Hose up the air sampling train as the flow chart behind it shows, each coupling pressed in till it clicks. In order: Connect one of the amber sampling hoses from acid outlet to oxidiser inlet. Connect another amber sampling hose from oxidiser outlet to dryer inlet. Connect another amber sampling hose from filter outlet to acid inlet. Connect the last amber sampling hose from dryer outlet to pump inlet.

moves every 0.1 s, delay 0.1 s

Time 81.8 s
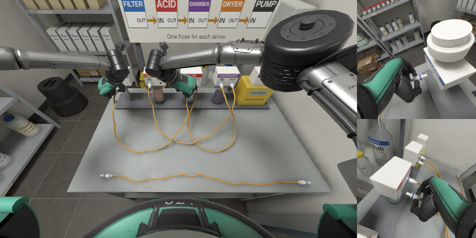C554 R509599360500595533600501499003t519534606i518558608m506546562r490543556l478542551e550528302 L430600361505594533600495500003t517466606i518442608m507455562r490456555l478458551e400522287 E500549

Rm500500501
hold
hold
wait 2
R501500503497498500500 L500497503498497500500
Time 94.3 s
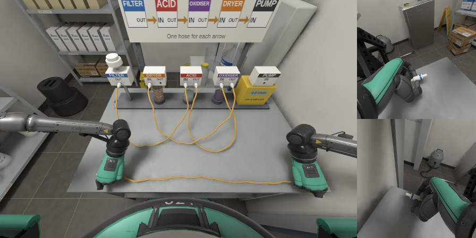C554 R619630269541591499497500400003t518534606i518558608m507544563r490542557l478541551e628538238 L431630276460592501503501600002t518466606i518442608m507456564r490459557l479459551e390542278 E500549

hold
R500500499 Li501507496m500499500r500498499
R500500499
hold
hold
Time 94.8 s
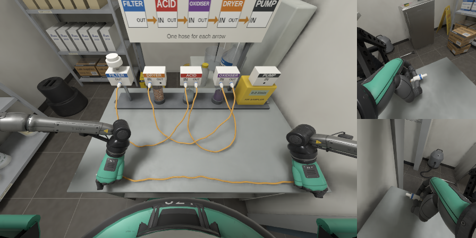C554 R619630269541591498497500400003t518534606i518558608m507545563r490542556l478542551e628538238 L431630276460592501503501600003t518466606i518442608m507455563r490457556l478459551e390542278 E500549

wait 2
R499491506503492501500 L501491506502507500500
R499482513507485501500 L502482512503514499500
R499478517508483502500 L505479516503516499500
R499478520508483502500 L508479517503516499500
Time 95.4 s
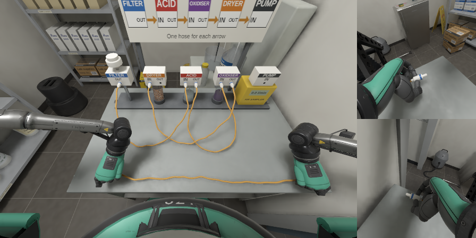C554 R618627272539592507508504400003t518534606i518558608m507545563r490542556l478542551e628538234 L431627279461592507513498599003t518466606i518442608m507455563r490457556l478459551e390540278 E500549

R498479522507483502500 L511480520503517499500
R497480525507482503500 L513480523503518498500e513487513
R496481528506482503500 L515480526502518498500
R496481529505482503500 L517481527501517499500
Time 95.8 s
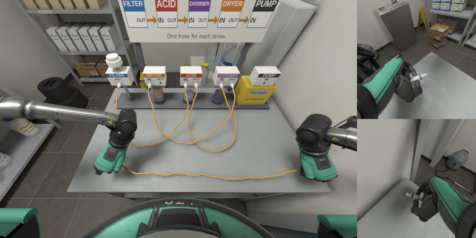C554 R617617284529591529536518408003t518534606i518558608m507545563r490542556l478542551e629536228 L437617290468592521541493591003t518466606i518442608m507455563r490457556l478459551e396533284 E500549

R494481532504482503500 L519482529501517499500
R494482534503482503500 L521482531501518498500
R494483536502481503500 L523483533501519498500
R494484537502481502500t501506497i502492495r500501500 L523484535500518499500e524486515
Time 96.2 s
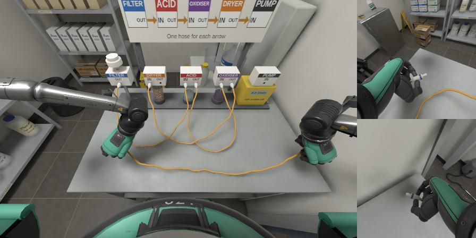C554 R614610297518590539555524420003t518534606i518558608m507545563r490542556l478542551e629536230 L444610301476593529560491580003t518466606i518442608m507455563r490457556l478459551e401530289 E500549

R493485538501481501500 L524485535500518499500e529479515
R493485539499481500500 L525485536499519500500e528480513
R492486540498481499500i501493496 L525486536499519500500e527486511
R492488540498481498500 L525489536499518500500i501508495
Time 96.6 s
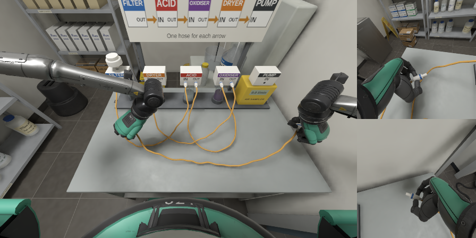C554 R611603313504590543575525439003t518534606i519558608m507545563r490543556l478542551e628535237 L455603316485593533579491560003t518466606i518442608m507455563r490457556l478459551e412523295 E500549

R492491539498481497500t501507496i501491495 L523491536499518501500t500492496i502509494
R492491538498482496500t501509495i502489494e494494526 L522491536499518502500t500494497i501508495l500499500
R493492537498482496500t501507496i502491495 L521492535499518502500t501492497i502509495
R494493536498482495500t501509496i502490494 L520494534499518502500t501490496i502510494
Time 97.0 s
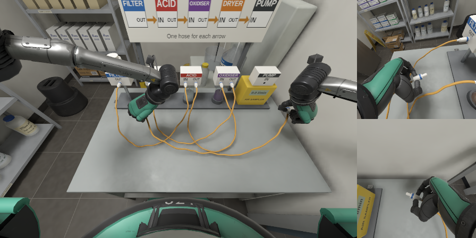C554 R607599332496592539592519465003t518534606i519558607m507545563r490543556l478542551e625533252 L467599334493594534594494534003t518466606i518442607m507455563r490457555l478458551e425520299 E500549

R494496534499482493500t501510495i501488493 L518496532499518503500t501489495i503512493
R494498533499483493500t501512494i501487492 L516498531499517503500t501487493i503513492
R495500533499484494500t501514493i502486491 L513500532499515503500t501485492i501515491
R495501534500487495500t501515492i502485491 L512502533500513502500
